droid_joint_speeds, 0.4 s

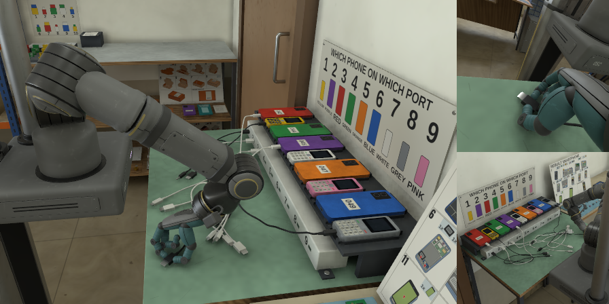R joints 75 62 52 98 126 -95 43, 273 -248 -1, -21 -31 -93, -83 56 0, 6, tips 16 25 91, 15 50 92, 5 37 55. Torso joints 566. Base. Camera 297 -776 502, 14 88 -46, 99 -15 1

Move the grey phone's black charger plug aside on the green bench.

[0.00, 0.00, 0.00, 0.00, 0.00, 0.00, 0.00, 0.93, -0.001, -0.010, 0.002, -0.001, 0.006, 0.004, 0.000, 0.000, 0.000, 0.000, 0.000, 0.000, 0.000]
